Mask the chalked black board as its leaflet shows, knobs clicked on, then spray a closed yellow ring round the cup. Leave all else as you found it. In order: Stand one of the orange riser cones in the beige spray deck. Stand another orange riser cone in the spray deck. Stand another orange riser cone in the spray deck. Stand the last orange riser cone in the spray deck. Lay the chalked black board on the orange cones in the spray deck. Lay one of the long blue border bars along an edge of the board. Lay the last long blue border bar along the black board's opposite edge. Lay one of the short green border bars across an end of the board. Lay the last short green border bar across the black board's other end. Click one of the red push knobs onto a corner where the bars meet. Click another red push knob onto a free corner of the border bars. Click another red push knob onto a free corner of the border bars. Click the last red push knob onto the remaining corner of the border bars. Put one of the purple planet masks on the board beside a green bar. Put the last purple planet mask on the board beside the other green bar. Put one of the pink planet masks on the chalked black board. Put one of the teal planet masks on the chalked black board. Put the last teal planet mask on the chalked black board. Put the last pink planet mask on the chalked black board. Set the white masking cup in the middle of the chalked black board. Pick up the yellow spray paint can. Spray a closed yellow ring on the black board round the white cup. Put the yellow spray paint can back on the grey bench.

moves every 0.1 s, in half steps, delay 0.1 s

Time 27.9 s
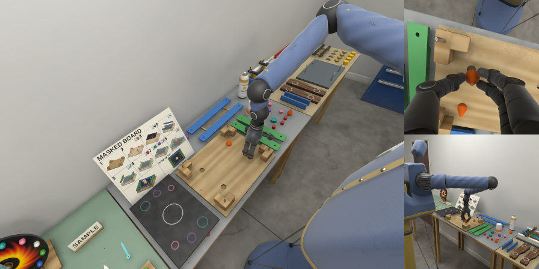C549 R550706399500600499445499416023t500476676i515521677m485522678e624575461

hold
R499500498
R500510500503500501500
R503522501
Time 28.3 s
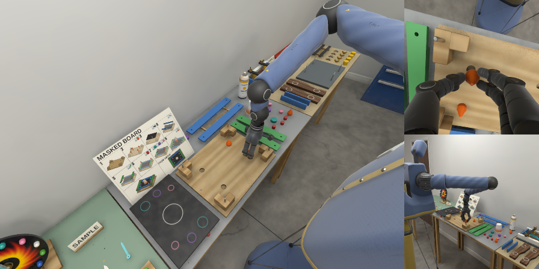C549 R550706399499600500445499416023t500476677i515521677m485522678e624575461

R503530498503500501500
R502530499503500501500e496518498
R501526497
R499518498t500511496i500493498m500490497
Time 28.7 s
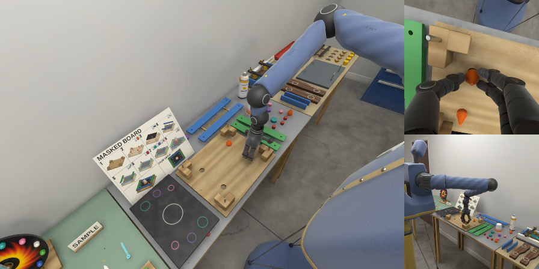C549 R551712399499600501445500416023t500476677i515521677m485522678e623579460

R501510497
hold
hold
hold
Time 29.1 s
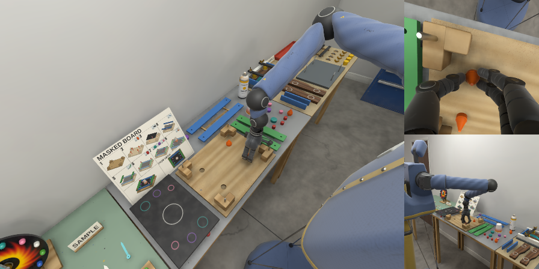C549 R551715400499600502445501416023t500476676i515521677m485522678e623581460

Rt500506498i500496499m500495499
Rt500499500i500499500m500499500
Rt500498500i500501500m500501500
Rt500498500i500503500m500503500
Rt500497500i500505500m500504500
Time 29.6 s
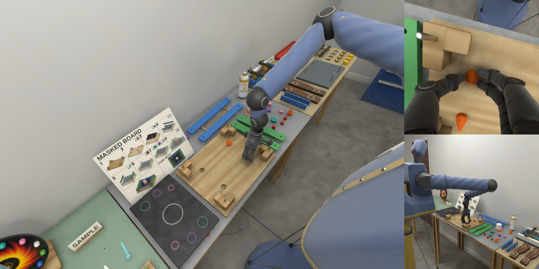C549 R551715400499600502445501416025t500474677i515522678m485522679e623581460

Rt500493500i500509500m500510500
Rt500494500m500508499
hold
hold
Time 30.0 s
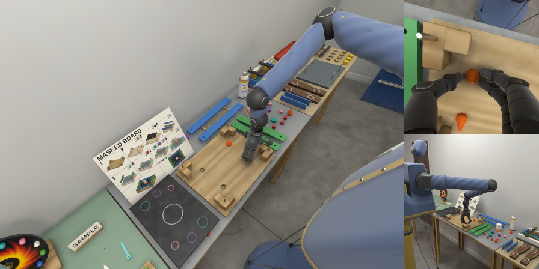C549 R551715400499600502445501416037t500469677i515528678m485529679e623581460

hold
R500490496i500501500
R500472496
R499458498
